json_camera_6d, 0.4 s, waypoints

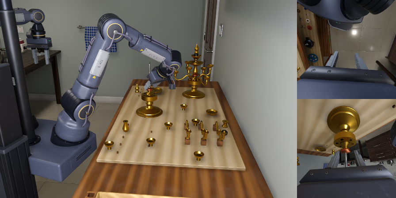R 10 -64 1337, -45 47 76, -77 23 -59, 46. L -548 -192 1380, -1 94 35, -99 -6 15, 52. Base. Camera 581, 0 -93 -36
{"right": {"position": [0.010, -0.064, 1.337], "rotation": [0.448, 0.856, -0.260, -0.775, 0.226, -0.591], "gripper": 0.046}, "left": {"position": [-0.548, -0.192, 1.380], "rotation": [-0.160, 0.341, -0.926, -0.987, -0.063, 0.148], "gripper": 0.052}, "base": [0.000, 0.000, 0.000]}

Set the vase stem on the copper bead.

{"right": {"position": [0.000, -0.050, 1.232], "rotation": [0.491, 0.809, -0.323, -0.772, 0.232, -0.592], "gripper": 0.046}, "left": {"position": [-0.425, -0.111, 1.332], "rotation": [0.017, 0.299, -0.954, -1.000, 0.004, -0.016], "gripper": 0.052}, "base": [0.000, 0.000, 0.001]}
